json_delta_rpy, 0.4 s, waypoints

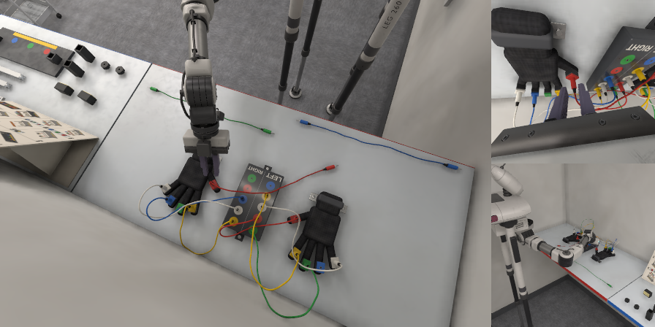R 805 -85 935, 56 27 -79, -46 89 -1, 20. Base. Camera 873 119 1534, -21 -21 -95, -50 86 -7

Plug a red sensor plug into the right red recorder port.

{"arm": {"position": {"x": -37.3, "y": 24.6, "z": 40.0}, "rotation": {"roll": -5.6, "pitch": 11.5, "yaw": -11.8}}, "base": {"forward": 0.3, "left": -0.3, "turn_left": 0.0}}
